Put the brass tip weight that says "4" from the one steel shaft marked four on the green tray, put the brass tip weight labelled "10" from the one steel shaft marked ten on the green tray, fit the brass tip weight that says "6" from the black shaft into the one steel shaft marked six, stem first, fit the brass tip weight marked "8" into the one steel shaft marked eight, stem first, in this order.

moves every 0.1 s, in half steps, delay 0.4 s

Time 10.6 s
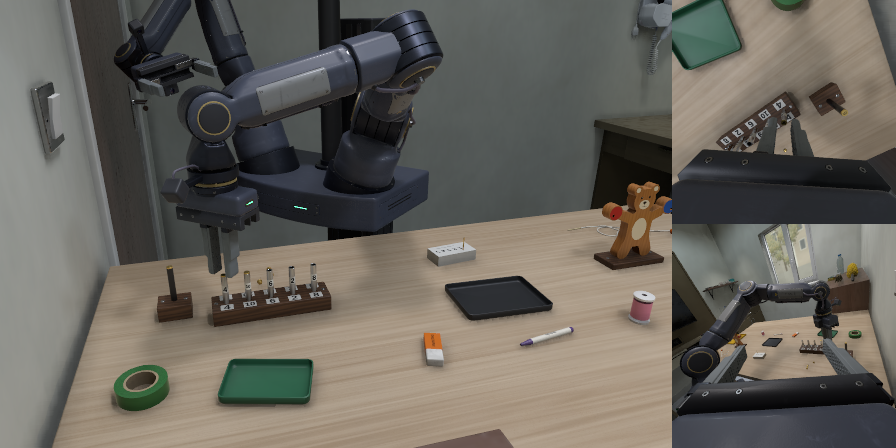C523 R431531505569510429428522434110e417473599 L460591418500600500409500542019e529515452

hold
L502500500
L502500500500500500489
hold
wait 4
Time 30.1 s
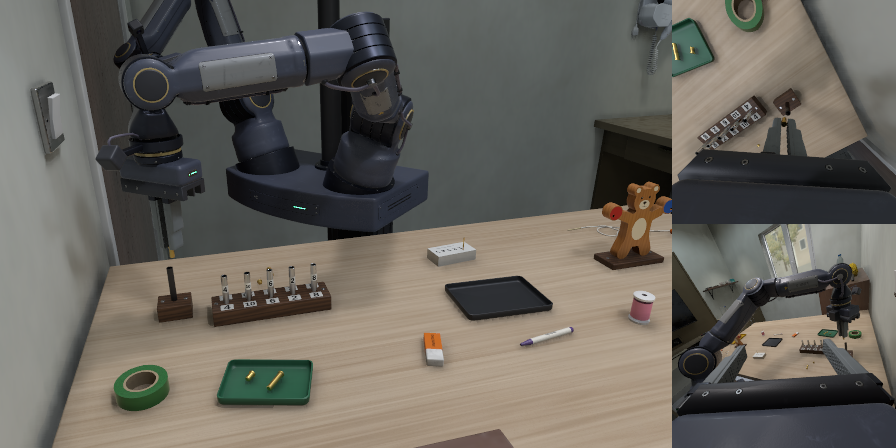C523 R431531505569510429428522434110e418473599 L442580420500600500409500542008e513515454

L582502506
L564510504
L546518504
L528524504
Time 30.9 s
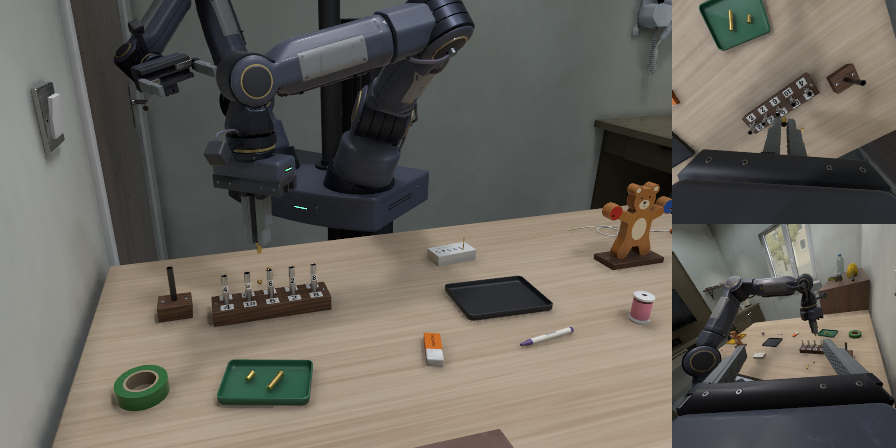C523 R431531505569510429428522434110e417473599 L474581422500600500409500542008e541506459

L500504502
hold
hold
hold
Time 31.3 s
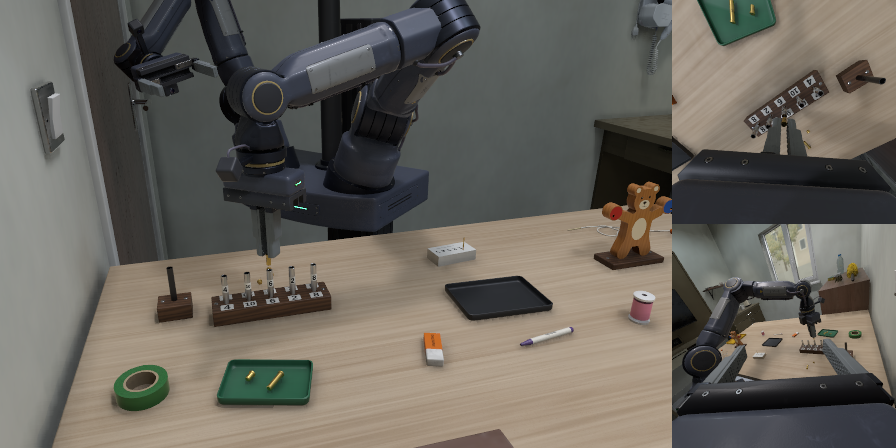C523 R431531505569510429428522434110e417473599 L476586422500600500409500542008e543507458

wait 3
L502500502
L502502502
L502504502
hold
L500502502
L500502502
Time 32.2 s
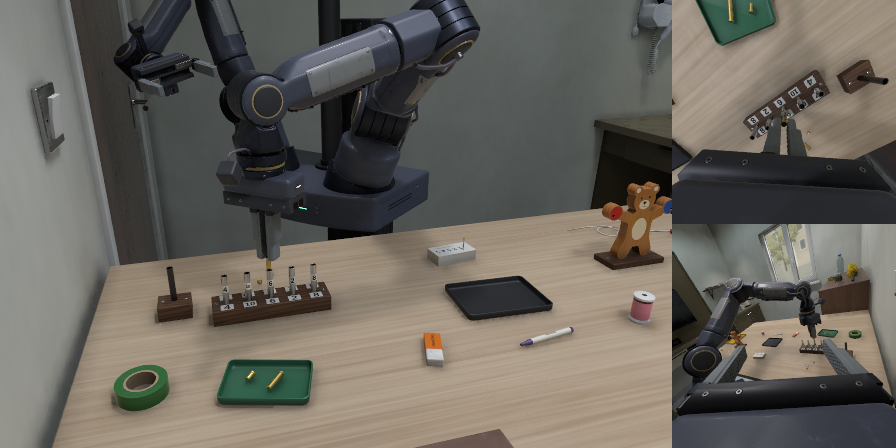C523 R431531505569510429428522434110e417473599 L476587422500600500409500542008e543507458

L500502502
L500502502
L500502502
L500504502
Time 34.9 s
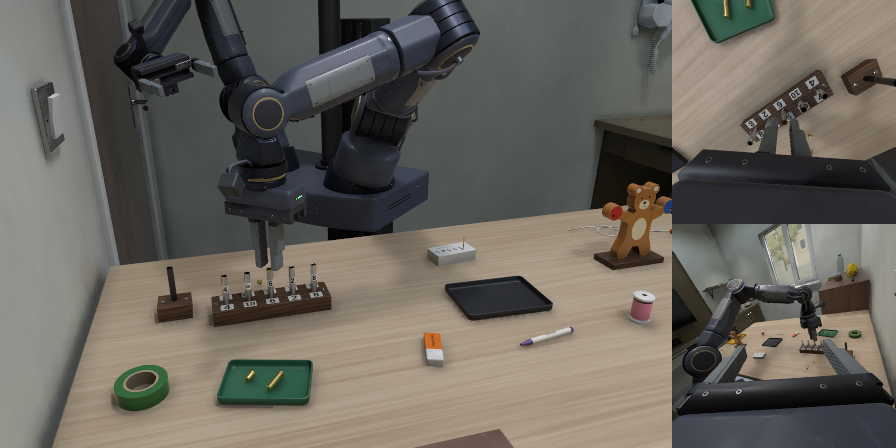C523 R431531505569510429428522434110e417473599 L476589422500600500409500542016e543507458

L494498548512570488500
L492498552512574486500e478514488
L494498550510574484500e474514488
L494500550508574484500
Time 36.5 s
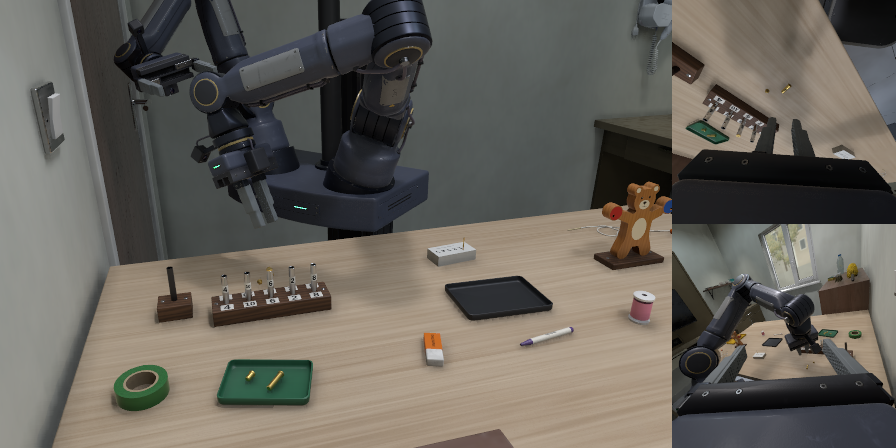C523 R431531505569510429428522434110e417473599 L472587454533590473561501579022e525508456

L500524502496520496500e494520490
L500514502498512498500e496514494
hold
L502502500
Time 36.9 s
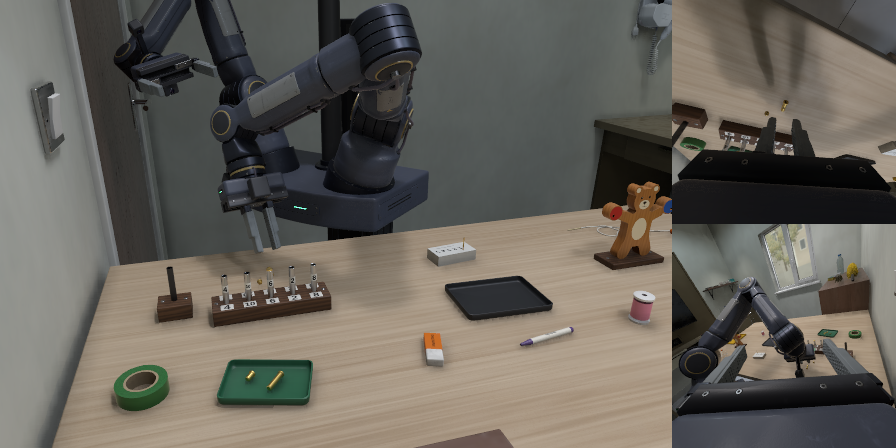C523 R431531505569510429428522434110e417473599 L471600454524586455587501549022e521513453

hold
L502500500500500500500
hold
L502498502
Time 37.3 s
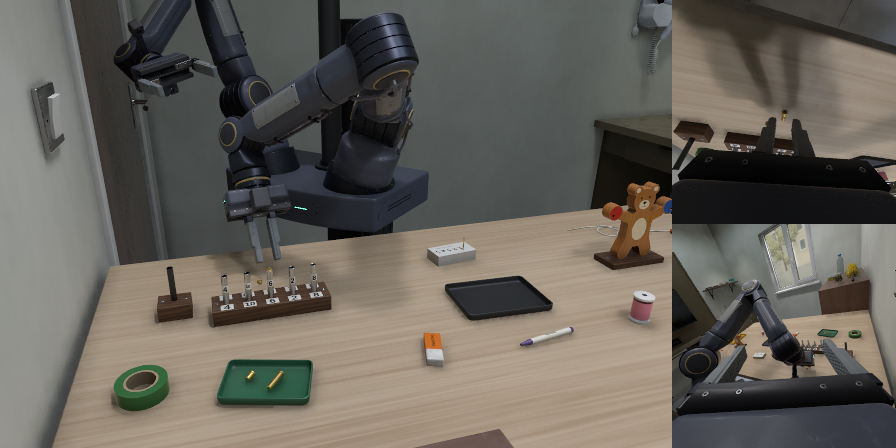C523 R431531505569510429428522434110e418473599 L471604454521585452592500539022e520515452

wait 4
L500506500500502500496
L500512500
L502516500500502500500
L502514500
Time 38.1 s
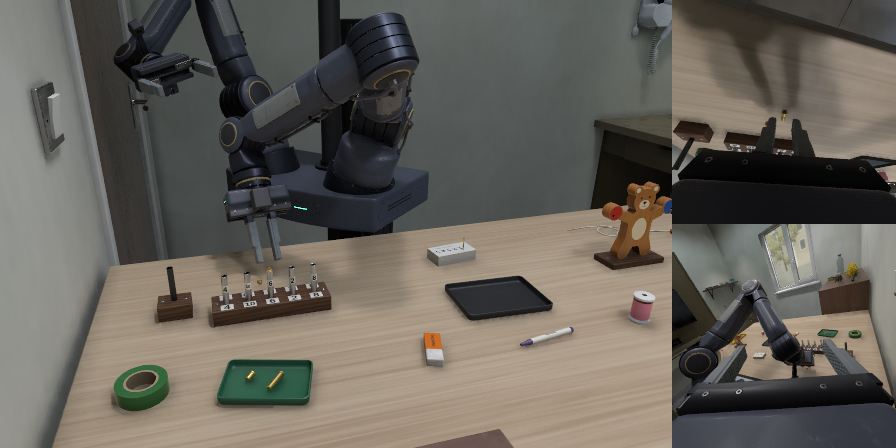C523 R431531505569510429428522434110e418473599 L471604454521585452592500539022e520515452

L502510502500502500500
L500508502
hold
hold
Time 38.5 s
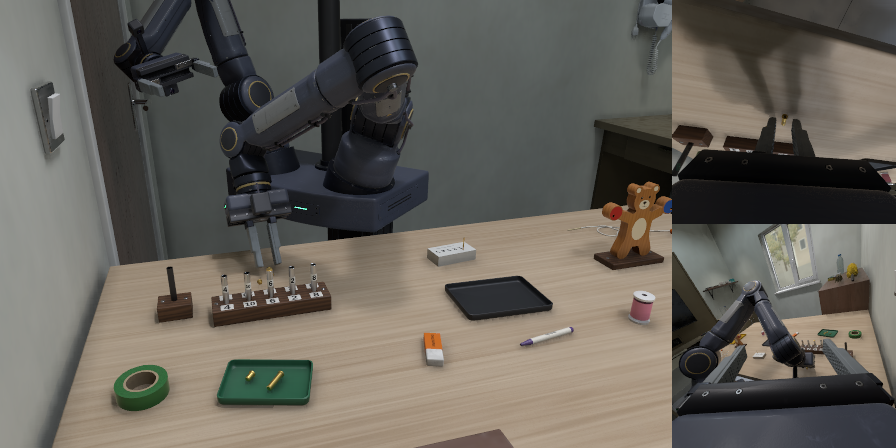C523 R431531505569510429428522434110e418473599 L471606454520585451592500538019e520517452

hold
L502498500498500500488
hold
L502500502500500500500
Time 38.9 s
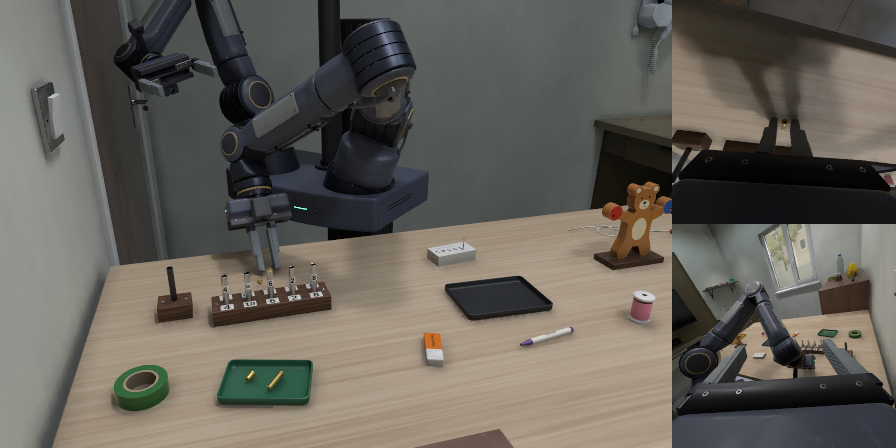C523 R431531505569510429428522434110e418473599 L471608454520585451593500537018e519518451

hold
hold
hold
hold
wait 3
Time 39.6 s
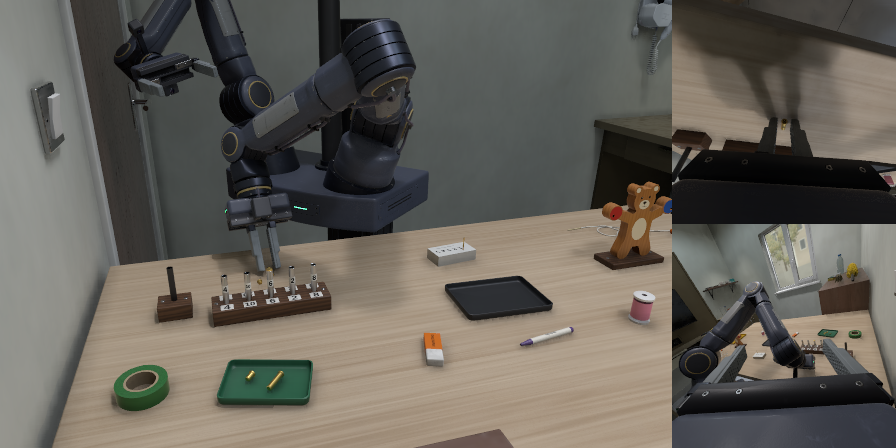C523 R431531505569510429428522434110e418473599 L471608454520585451593500537018e519518451

L502498502500500500497
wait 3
L500484500
L500468500504496504500
L502444500518486512500e556468512
L504426502532474520500e586462518
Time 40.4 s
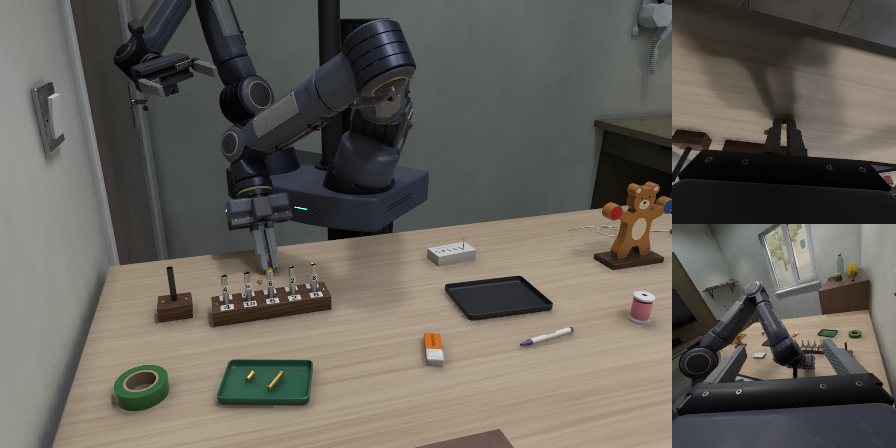C523 R431531505569510429428522434110e418473599 L471608454520585451593500537008e519518451

L504410500544464526500e604462526
L506410498548460530500e604472530
L512424488548460536500e610490528
L522448476546460540500e610512524
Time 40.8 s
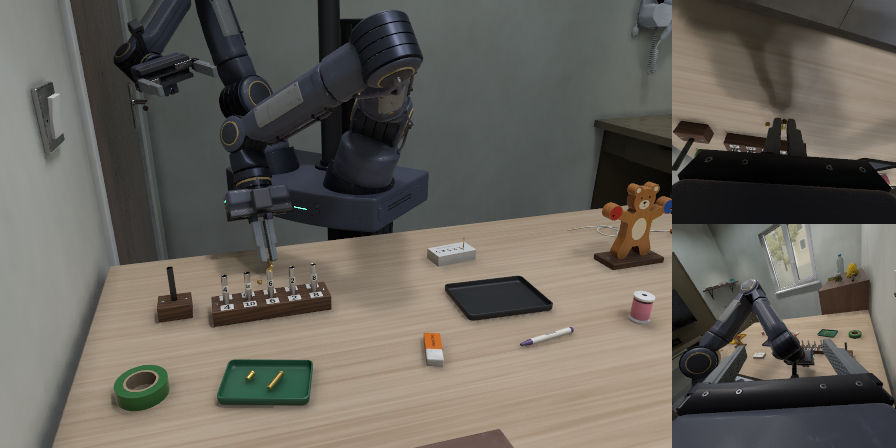C523 R431531505569510429428522434110e417473599 L471602454519588456591501541008e524514453

L534476460544458544500e616534522
L542492448542456548500e620554524
L544502442538458552500
L544502442532458554500
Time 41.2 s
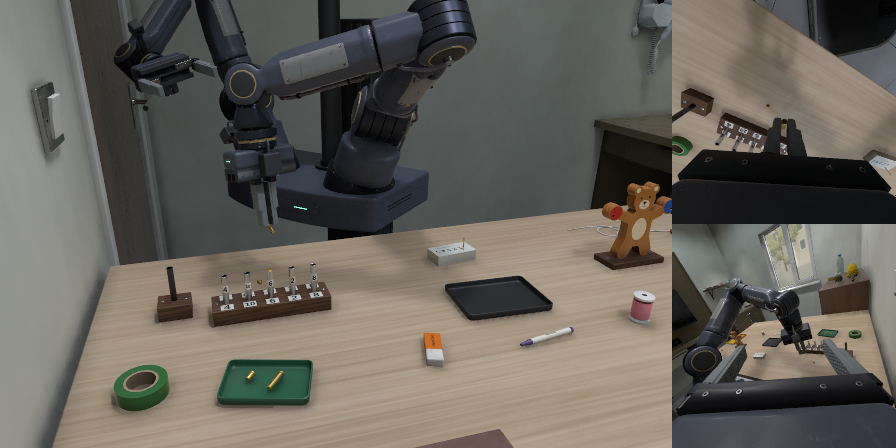C523 R431531505569510429428522434110e417473599 L473583453503600494575502567008e551509460

L544502444528458556500
L544502446524458556500
L538500450518462552500
L532500456514468544500
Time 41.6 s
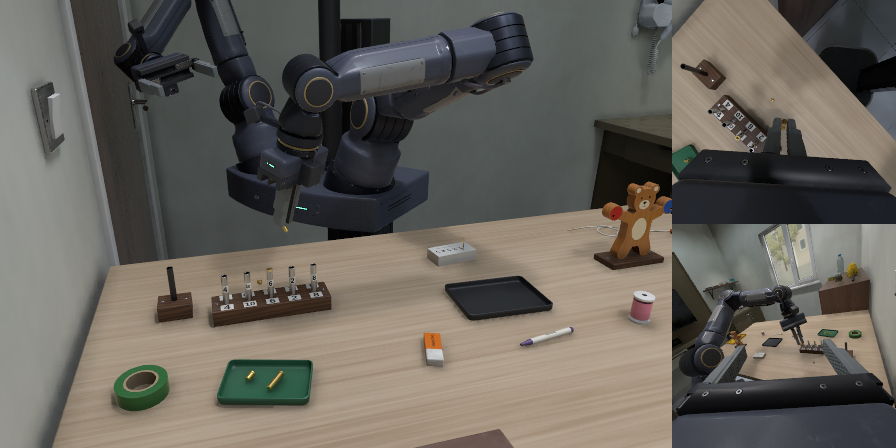C523 R431531505569510429428522434110e417473599 L481582442466592518550502586008e574522466

L524506468510476534500
L516514480506482524500
L508518490504490514500
L502516498
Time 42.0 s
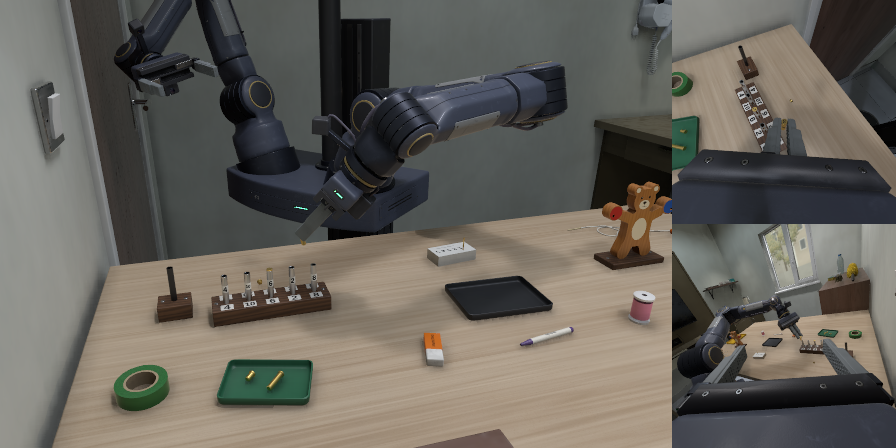C523 R431531505569510429428522434110e417473599 L490582431430569516523502597008e591540474

L500510502
hold
L500500502
hold
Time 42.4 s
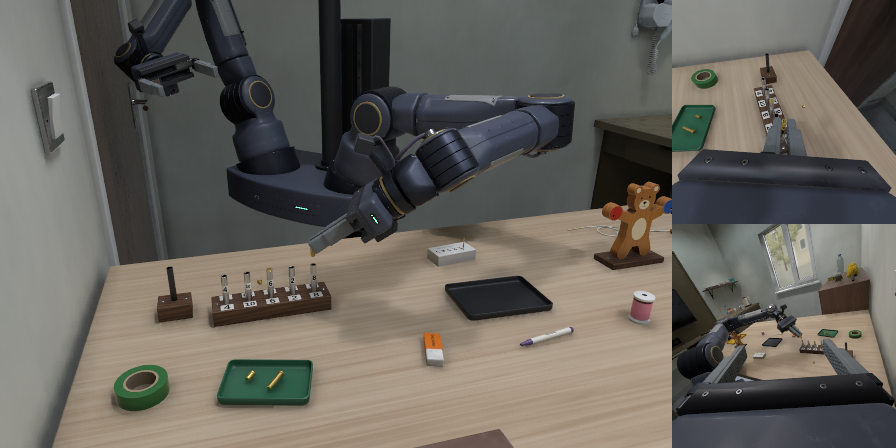C523 R431531505569510429428522434110e417473599 L493584426419557510512500599008e594548478

hold
hold
hold
hold
L498498504
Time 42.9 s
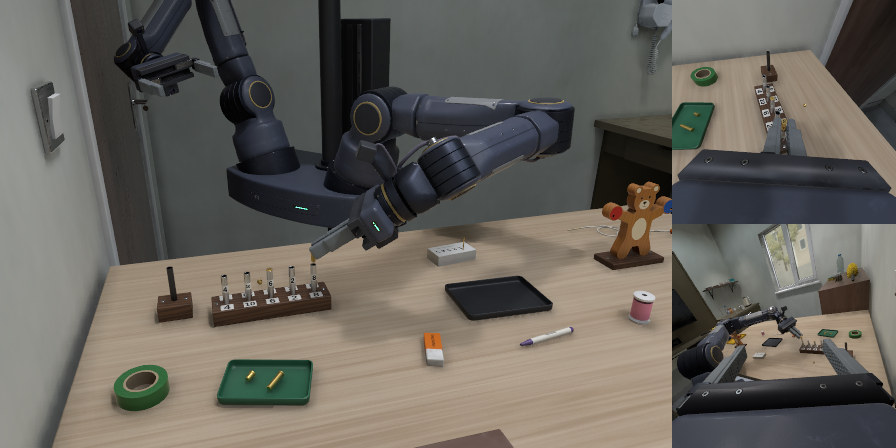C523 R431531505569510429428522434110e417473599 L493586426418557510512500599008e594550478

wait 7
L500502504
L500504504
L502504504
L502502502
L500502502
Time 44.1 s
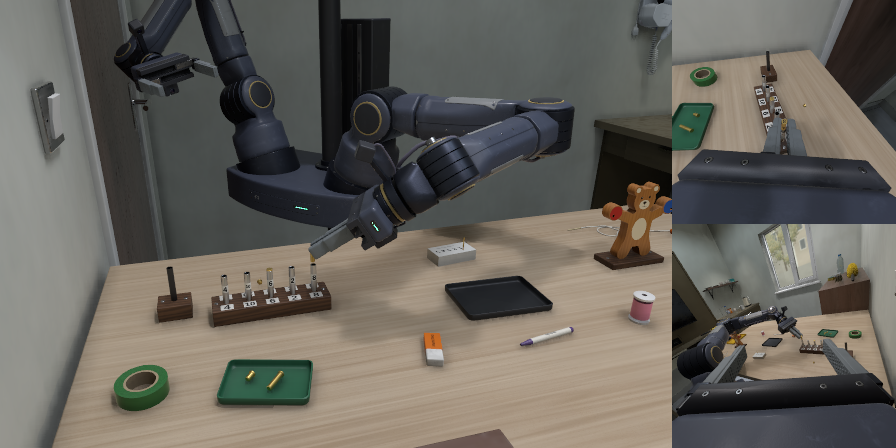C523 R431531505569510429428522434110e417473599 L493586426418557510512500599008e594550478

L498502502
L500502502
L500502502
L500502502
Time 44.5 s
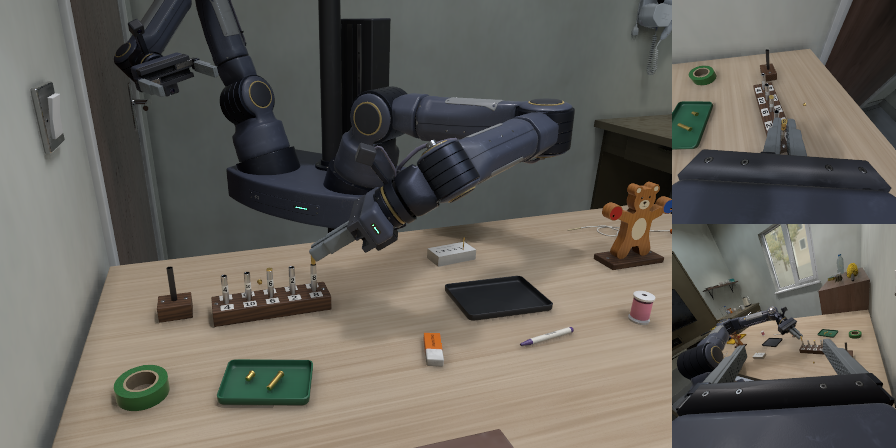C523 R431531505569510429428522434110e417473599 L493587427418557510512500599008e594550478

L500504502
L500508504
L500510504
L500510502
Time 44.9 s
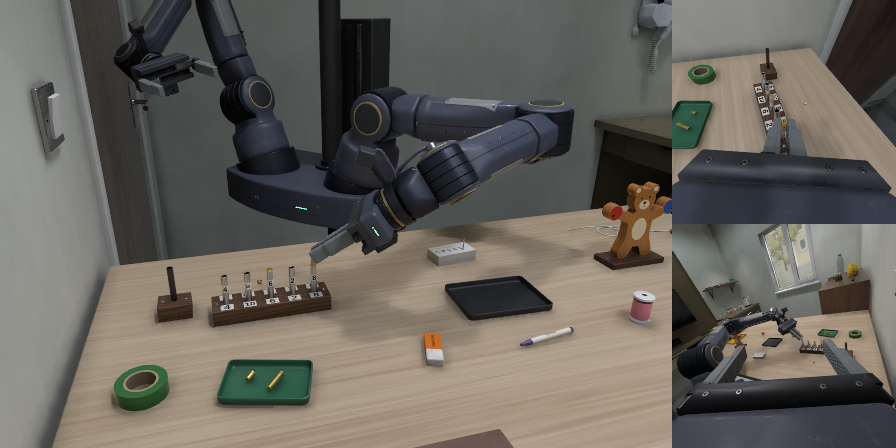C523 R431531505569510429428522434110e417473599 L493588427418557510512500599008e594551478

L500506502
L500502502
hold
hold
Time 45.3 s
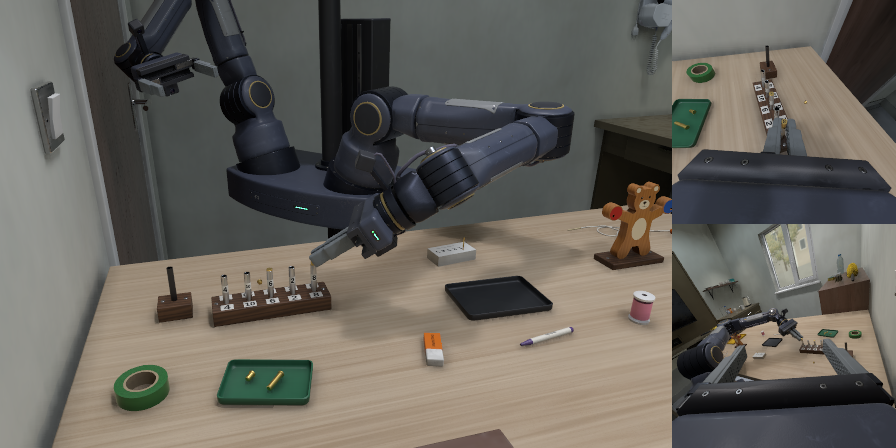C523 R431531505569510429428522434110e417473599 L493590427418557510512500599008e594552478

hold
L502500502498500484500
L502500504496500470500
L502500502494500462500
L502500502494500460500
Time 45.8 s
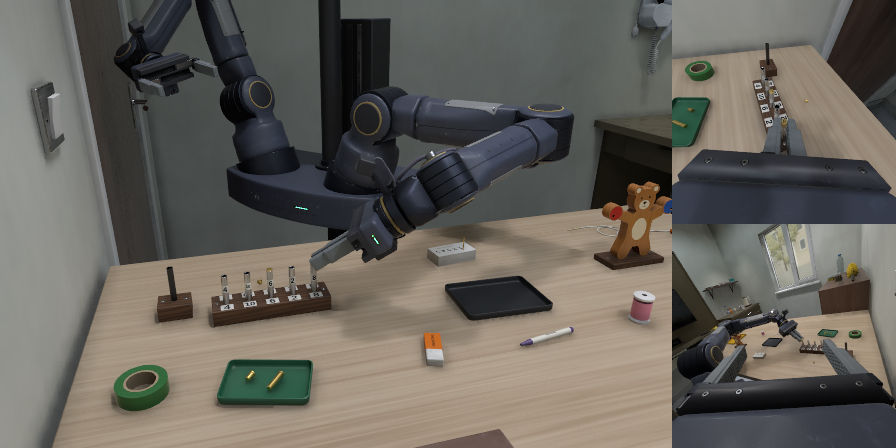C523 R431531505569510429428522434110e417473599 L493591427418557510512500599008e594553478

L502500502494500460500
L502498502496500464508
L502498502496500476500
hold
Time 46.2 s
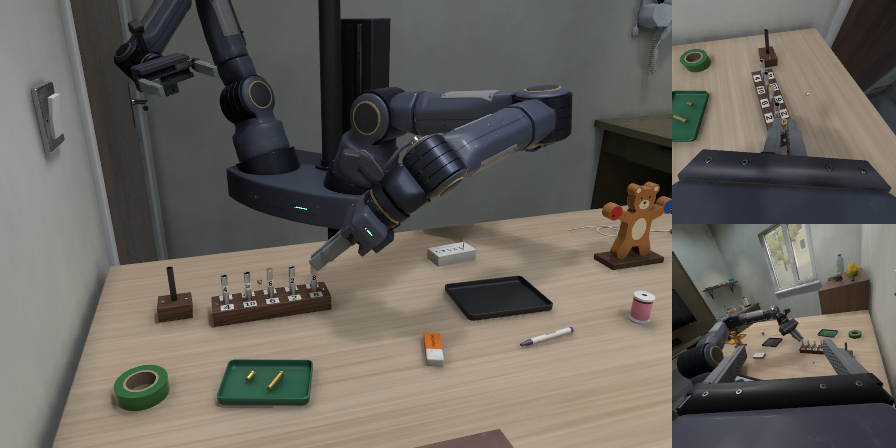C523 R431531505569510429428522434110e417473599 L493591427429570509512500599008e591542475

hold
L500496502
L500486502
L500474502500500500514
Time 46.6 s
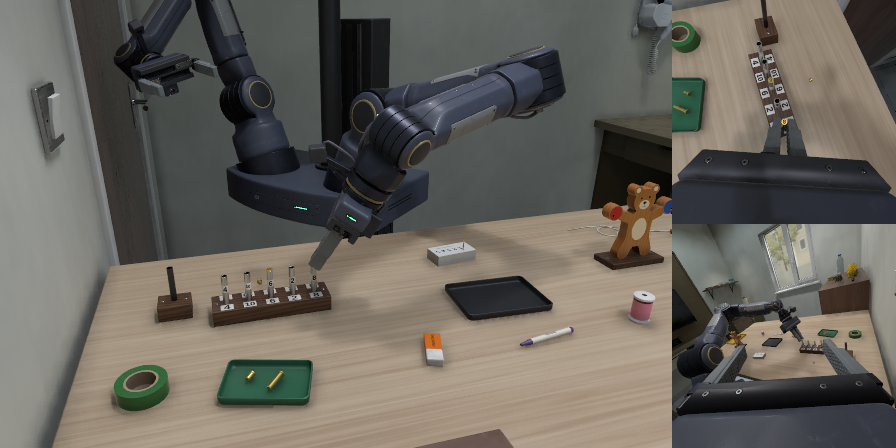C523 R431531505569510429428522434110e417473599 L493592426449586506512500599013e584528471

L500456504500500496500
L502444508500500490521
L506438522498500490500
L510440538498500490500
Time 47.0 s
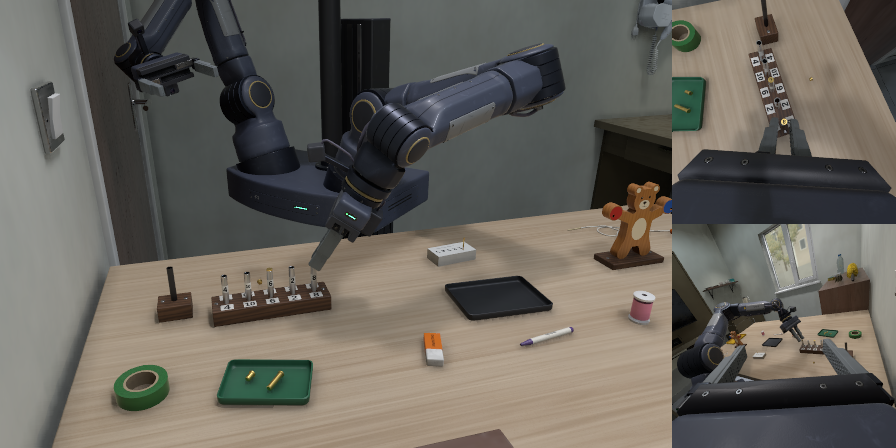C523 R431531505569510429428522434110e417473599 L494591426449586506512500599016e584527471

L516448548498500492500
L514454550500500494500
L514464544500500496500
L510472534
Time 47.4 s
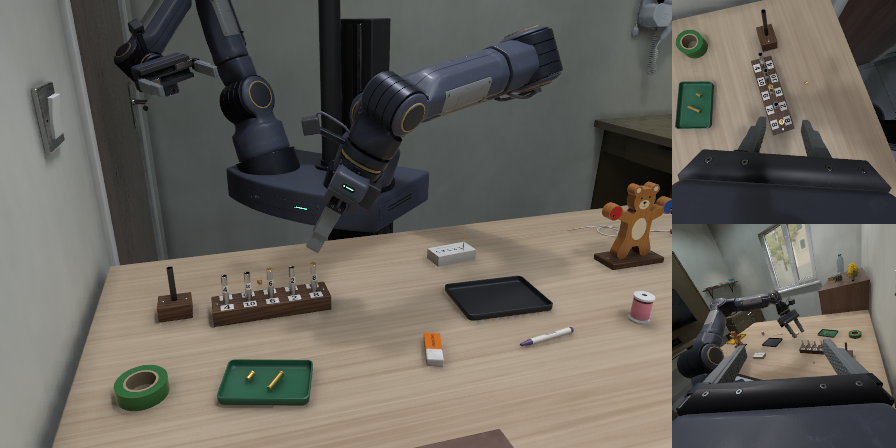C523 R431531505569510429428522434110e417473599 L494579429454588506512500599051e582516476

L508480522500500498500
L504486516
L502492510
hold
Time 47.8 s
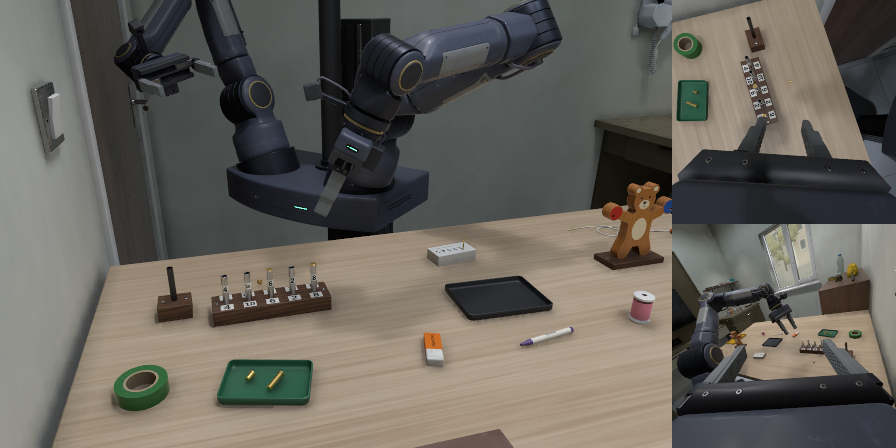C523 R431531505569510429428522434110e417473599 L497570438457590505512500599051e584509484

hold
hold
hold
hold
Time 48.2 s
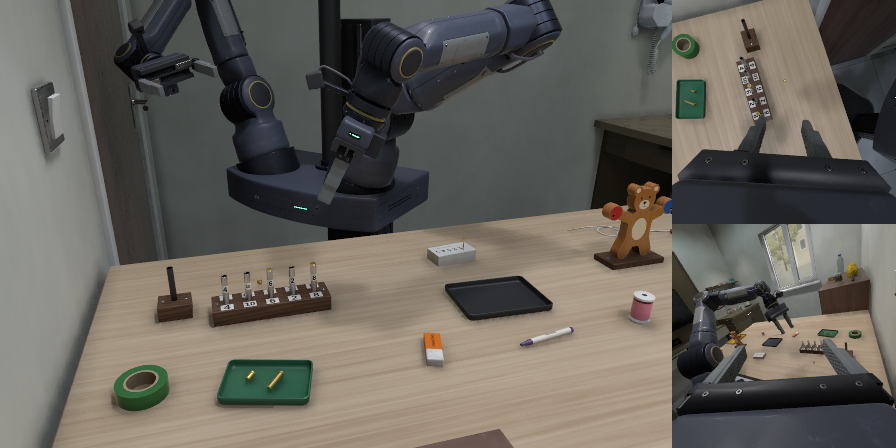C523 R431531505569510429428522434110e417473599 L498568441458591505512500599051e584508486

hold
hold
hold
hold
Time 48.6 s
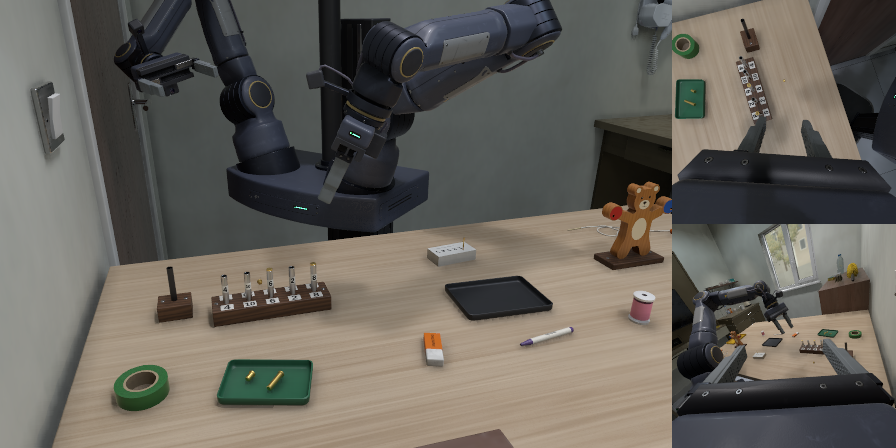C523 R431531505569510429428522434110e417473599 L498568441458591505512500599051e584508486

hold
hold
hold
hold
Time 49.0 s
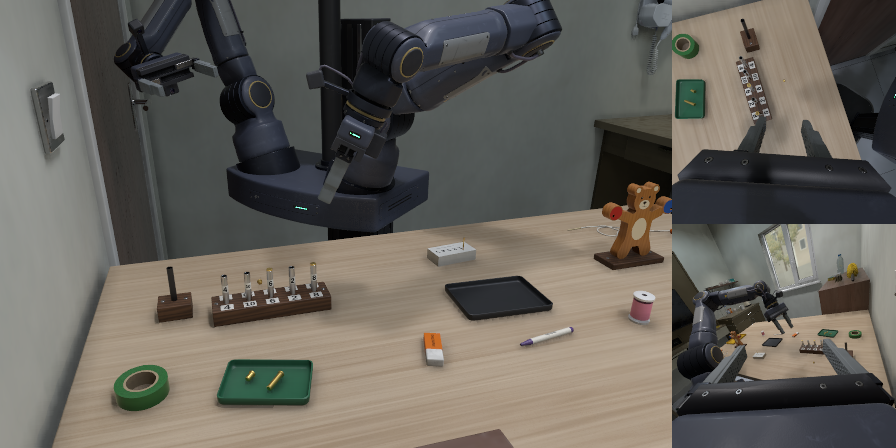C523 R431531505569510429428522434110e417473599 L498568441458591505512500599051e584508486

done
